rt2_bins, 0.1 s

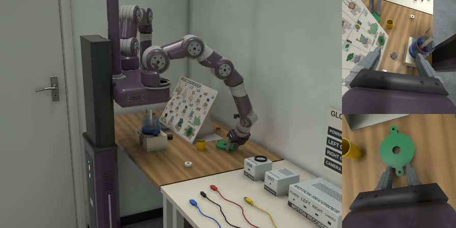R 466 -164 24, 0 58 -82, 100 0 -1, 38. L 241 188 208, 7 -76 -64, -100 -9 0, 94. Base. Camera -597 -1798 803, 39 87 -30, 91 -41 0

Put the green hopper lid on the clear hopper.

0 128 128 127 128 128 128 152 128 128 128 128 128 128 0 128 128 128
